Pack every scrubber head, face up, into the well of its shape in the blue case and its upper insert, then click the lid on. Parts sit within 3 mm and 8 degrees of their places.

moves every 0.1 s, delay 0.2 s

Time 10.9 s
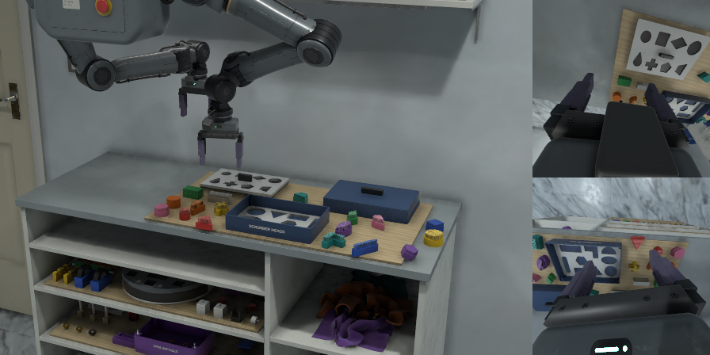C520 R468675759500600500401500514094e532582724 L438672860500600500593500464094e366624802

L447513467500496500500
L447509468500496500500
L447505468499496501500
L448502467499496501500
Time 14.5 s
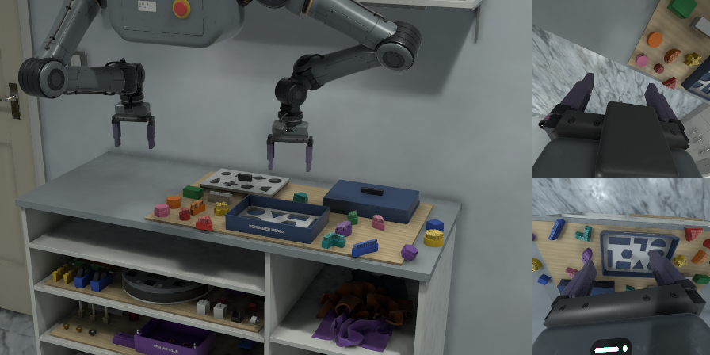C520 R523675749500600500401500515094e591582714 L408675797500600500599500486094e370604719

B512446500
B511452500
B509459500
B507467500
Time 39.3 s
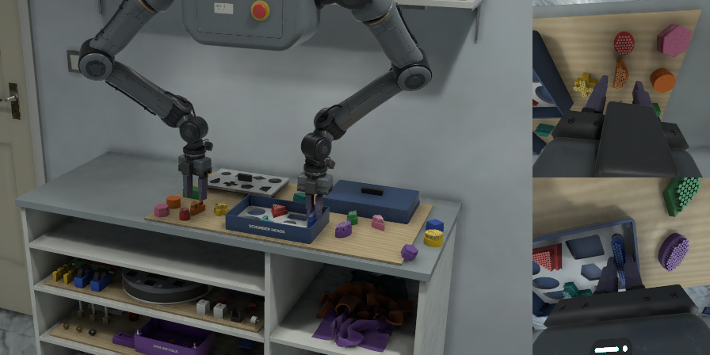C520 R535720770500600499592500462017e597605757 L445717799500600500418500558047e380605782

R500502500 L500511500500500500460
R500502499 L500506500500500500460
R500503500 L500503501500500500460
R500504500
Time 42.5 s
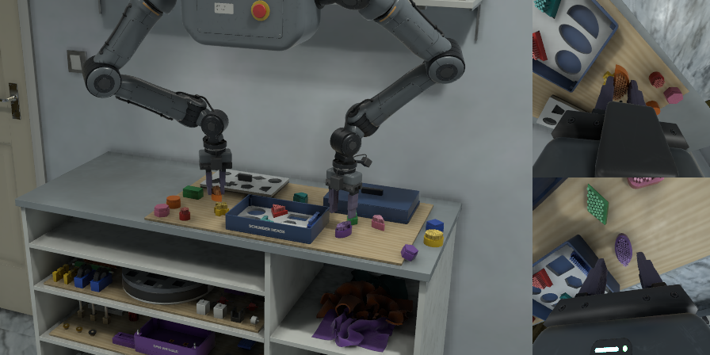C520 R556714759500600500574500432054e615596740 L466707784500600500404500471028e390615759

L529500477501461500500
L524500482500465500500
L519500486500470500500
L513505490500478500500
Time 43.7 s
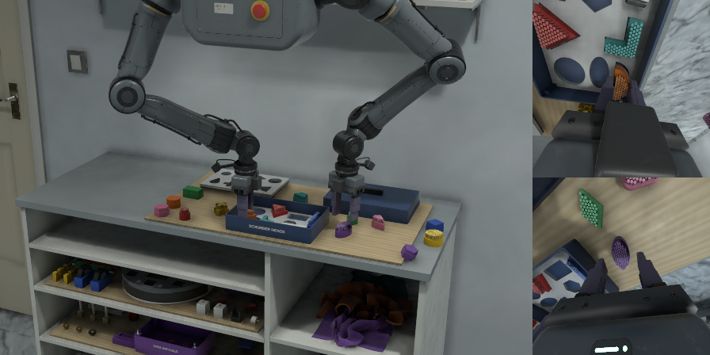C520 R557714759500600500573500432054e615596740 L484718769500600500462500408028e405623754

L500500500
hold
hold
hold
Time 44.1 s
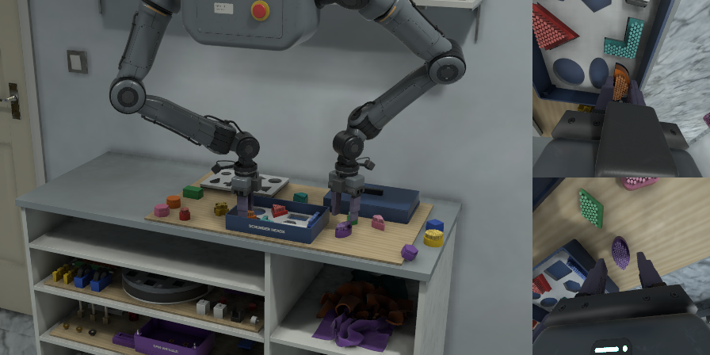C520 R557714759500600500573500432054e615596740 L484719769500600500462500408028e405623754

hold
R499506499 L500502500e502500495
R498513499500499500500 L500504500500499500500e503501495
R498516499 L500504499
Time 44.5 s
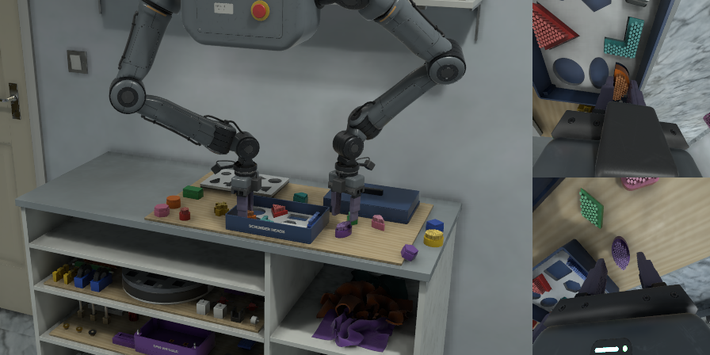C520 R557714759500600500573500432054e615596740 L484719769500600500462500408028e405623754

R499517500 L500502500
R500515500 L500501500
R500511500501500500460 L500502500
R500506500501500500460 L500502500
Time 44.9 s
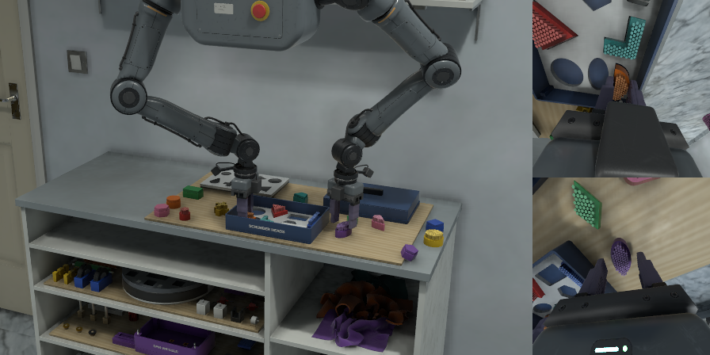C520 R556721759500600500574500433054e612600741 L484720769500600500462500407028e406623753

R501503500500500500460 L500503500
L500504500
L500504500
R500500500500500500460 L500503500
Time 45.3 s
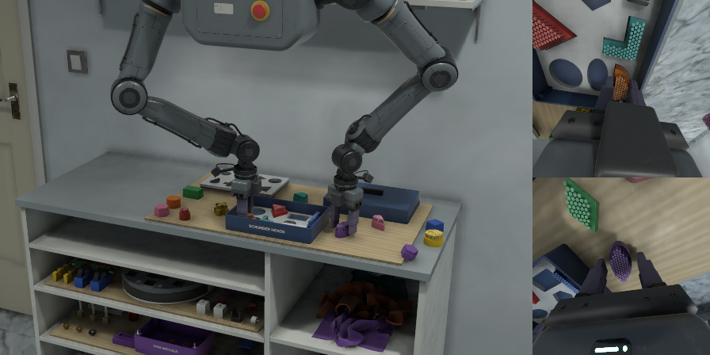C520 R556725759500600500574500433054e610601741 L484721769500600500462500407028e407623753

R500500500500500500490 L500503500
R500500500500500500490
R500500500500500500490
hold
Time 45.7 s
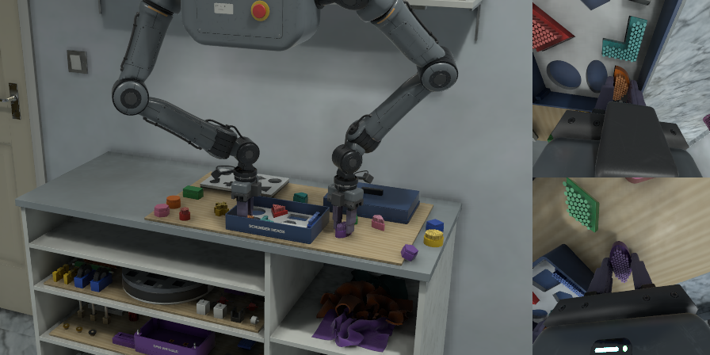C520 R556725759500600500574500433035e610601741 L484723769500600500462500407028e407623753

hold
hold
hold
L500501500500500500510
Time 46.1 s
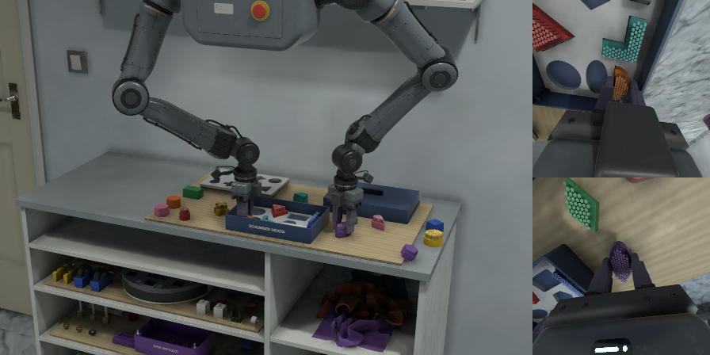C520 R556725759500600500574500433035e610601741 L484723769500600500462500407028e407623753

L500501500500500500504
hold
hold
R500494500 L500494499
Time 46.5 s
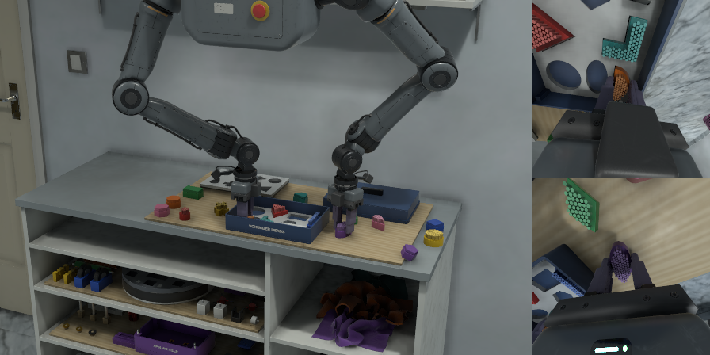C520 R556725759500600500574500433035e610601741 L484723769500600500462500407030e407623753

R499483500500501500500 L500483499
R492472503500504500500 L497475501
R480463506500509500500e504494503 L493472503500501500500
R465466510500516500500e492505509 L481479508500503500528
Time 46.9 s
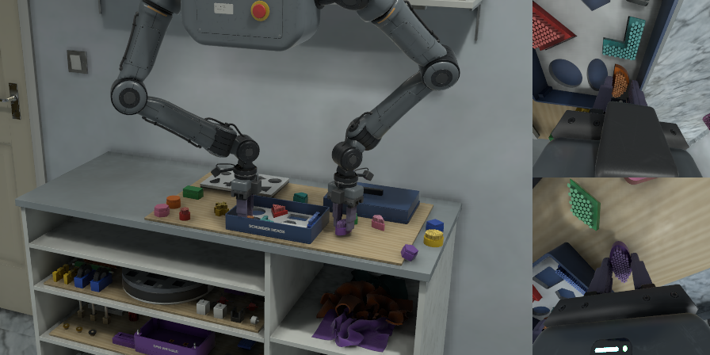C520 R556721759500600500573500432035e612600740 L484720769500600500462500407032e406623753

R451481516499524500500e474521514 L466491514500504500500
R442494518499529500500 L451498518500506500500
R440499518500531500500 L444500521500508500500
R440500518500532500500 L443500522500510500500
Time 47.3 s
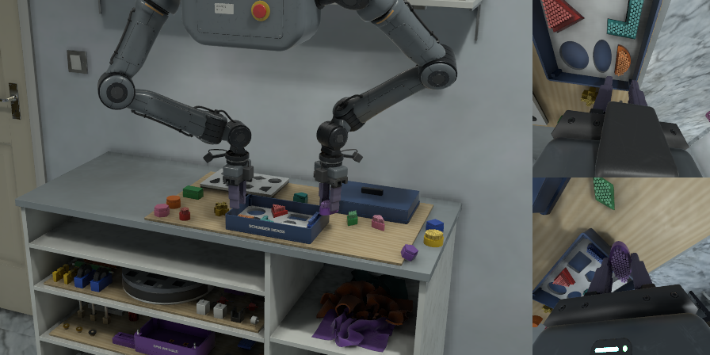C520 R542708763500600500555500416035e608602743 L476711772500600500459500409032e396618751

R441500519500533500500 L443500522500511500500
R441500519500532500500 L442501523500510500500e475478499
R442500518500530500500 L442501522500509500500e476478505
R448500516500527499500 L445502521500508500500e477479510
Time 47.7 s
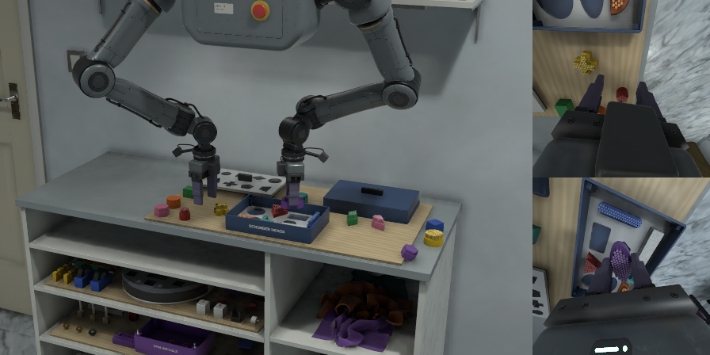C520 R512708772499600500503500400035e580619747 L448711783500600500444500417060e381605747

R458500513500521499500 L452505519500506500500
R471506509500514500500 L464508515500504500500
R485516505501508501500 L477511509500503500500
R495521502 L488510505
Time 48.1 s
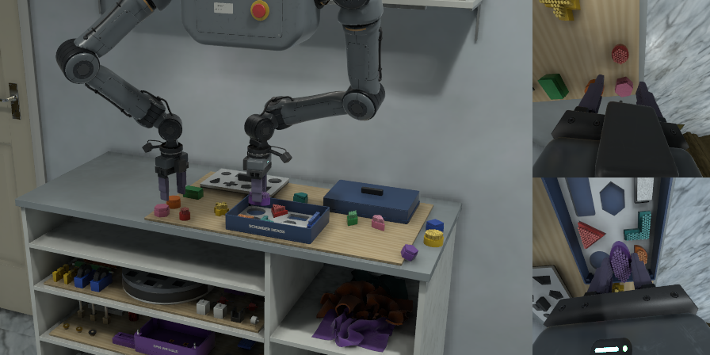C520 R491708779500600499467500406035e560623748 L425712792500600500436500423060e373598752

R500521501
R500517501500500500500
R500511500
R500506500
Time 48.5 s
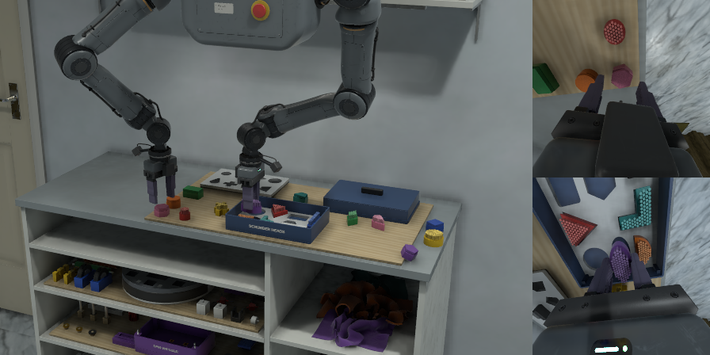C520 R489717780500600500462500407035e558623750 L420716794500600500434500425060e373598753

hold
hold
hold
hold
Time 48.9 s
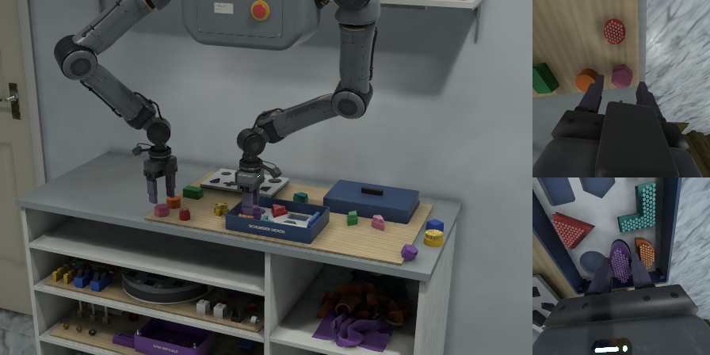C520 R488719780500600500462500408035e557623750 L420715794500600500434500425060e373598753

hold
hold
hold
R500502500 L499504500500501500500
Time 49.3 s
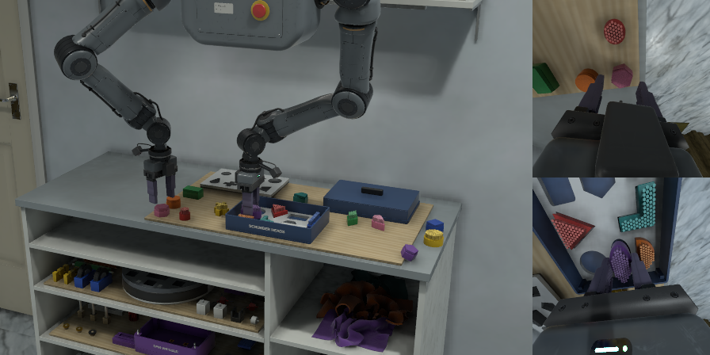C520 R488719780500600500462500408035e557623750 L420716794500600500434500425060e373598753

R500504500 L498509499
R499503500 L499514499
R499502500 L500516500
R500502500 L500514501
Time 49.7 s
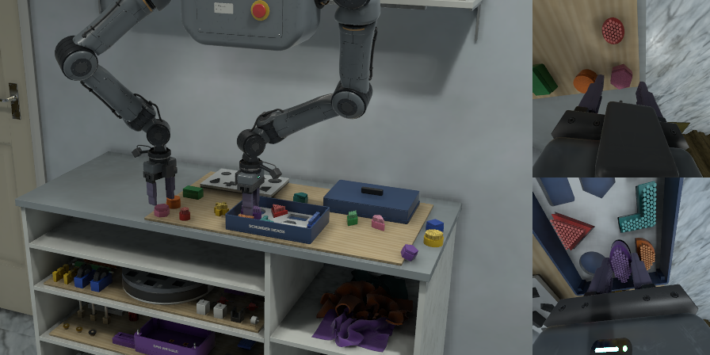C520 R489720780500600500462500408035e557623750 L419717793500600500434500425060e373599753

L500511500500500500460
R500502500 L500507500500500500460
R500503500 L500503500500500500460
R500504500 L500501500
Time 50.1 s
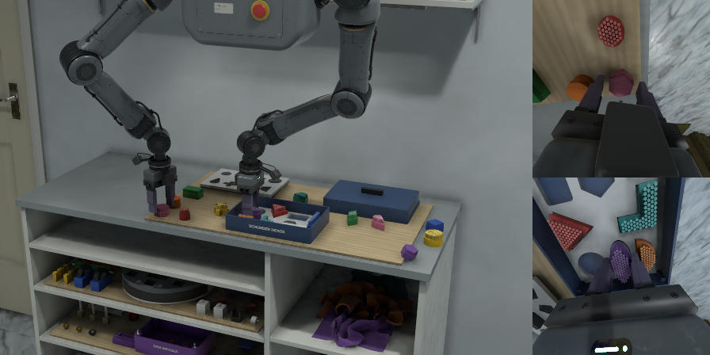C520 R488721780500600500462500407035e556623751 L419724793500600500434500425060e376602754

R500504500 L500500500500500500460
R500504500 L500500500501500500460
R500503500 L500500500500500500490
L500500500500500500490
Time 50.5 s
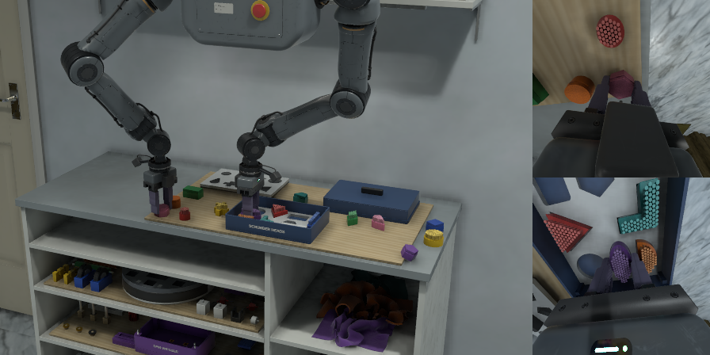C520 R488723780500600500462500408035e555623751 L419725793500600500434500425040e376602754

L500500501500500500490
hold
L500500500
hold
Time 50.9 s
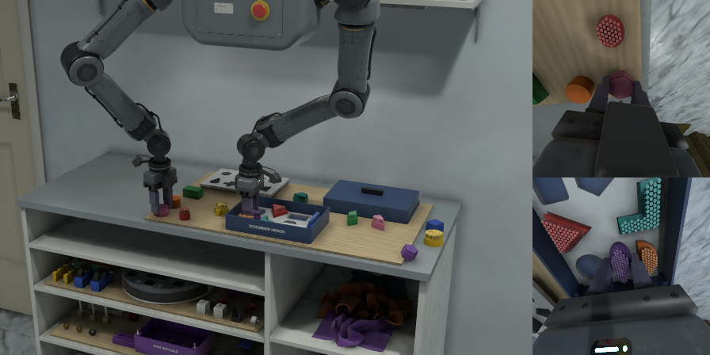C520 R488724780500600500462500408035e555623751 L419725793500600500434500425040e376602754

hold
hold
R500500500500500500510
R500500500500500500504
